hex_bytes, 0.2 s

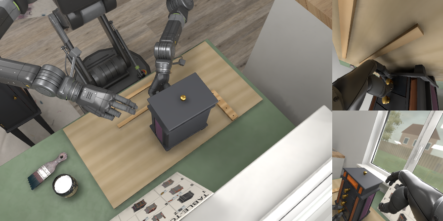R -117 798 390, 61 79 2, 71 -53 -46, 60, tips 15 9 125, 24 84 125, 7 84 126, -10 40 66, -22 39 59. L 19 1038 504, 34 4 -94, 59 -79 18, 11, tips 15 -33 124, 23 -59 125, 5 -59 125, -10 -40 61, -21 -40 55. Base. Camera 1887, 1 90 43, 100 -1 0

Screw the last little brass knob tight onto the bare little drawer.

7F97FF8008008008005F280080080080080080080080080080080080080080080080480F8048A18D0CE7FFF8008008008008008008008008008017FF7EC8007F87EF800800800
